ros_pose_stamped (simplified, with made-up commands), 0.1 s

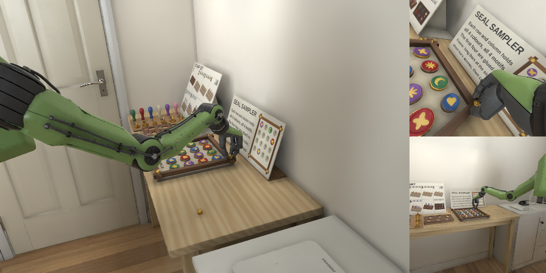R 720 -204 45, 0 0 -100, 99 -12 0, 17, tips 16 31 124, 24 62 125, 6 62 125, -10 40 66. Base. Camera -127 -817 561, 70 60 -39, 63 -77 -7
pose: {position: {x: 0.7205, y: -0.2038, z: 0.0447}, orientation: {x: -0.748, y: -0.664, z: -0.001, w: 0.000}}
gripper: {position: 0.0166}
thumb: {thumb_x: 0.0155, thumb_y: 0.0307, thumb_z: 0.1240}
index: {index_x: 0.0241, index_y: 0.0622, index_z: 0.1250}
middle: {middle_x: 0.0064, middle_y: 0.0624, middle_z: 0.1249}
ring: {ring_x: -0.0098, ring_y: 0.0401, ring_z: 0.0662}
base: {forward: 0.0000, left: 0.0000, turn_left: 0.000}

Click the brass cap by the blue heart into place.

pose: {position: {x: 0.7205, y: -0.2038, z: 0.0446}, orientation: {x: -0.749, y: -0.663, z: 0.000, w: -0.001}}
gripper: {position: 0.0103}
thumb: {thumb_x: 0.0155, thumb_y: 0.0330, thumb_z: 0.1240}
index: {index_x: 0.0241, index_y: 0.0581, index_z: 0.1251}
middle: {middle_x: 0.0064, middle_y: 0.0583, middle_z: 0.1250}
ring: {ring_x: -0.0098, ring_y: 0.0402, ring_z: 0.0660}
base: {forward: 0.0001, left: 0.0000, turn_left: 0.000}
